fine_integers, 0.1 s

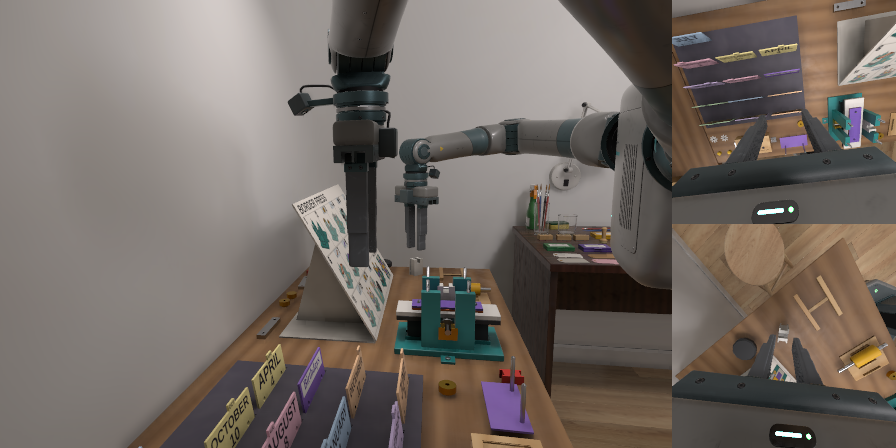R 543 -374 88, 0 1 -100, -82 57 1, 31. L 470 269 228, 0 0 -100, 18 -98 0, 65. Camera 281 793 363, 39 -90 -17, -92 -39 -3
54336,-37429,8844,-14529,27849,93,3101,46962,26857,22821,31275,2908,71,6507

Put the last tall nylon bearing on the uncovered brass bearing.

54439,-37696,8470,-14562,27820,10,3101,46965,26883,22808,31261,2905,64,6507
